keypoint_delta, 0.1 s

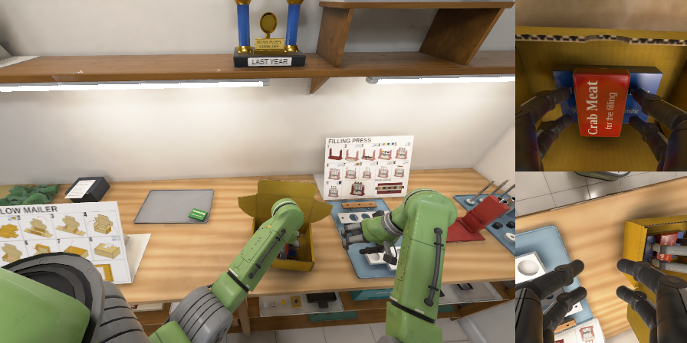R 306 580 309, -25 95 18, -95 -27 12, 37, tips 19 -27 146, 18 26 146, -18 26 146, -18 -26 146. L 89 701 379, 3 98 21, -99 0 11, 70, tips 19 43 147, 18 -43 147, -18 -43 146, -18 43 147. Base. Camera 746, 0 66 75, 100 0 0

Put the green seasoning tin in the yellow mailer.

R500500500495499500504501499t500501501i500500500m500499500r500500500 L499478500496500500505500499t500501500i500500500m500500500r500500500 B500500500
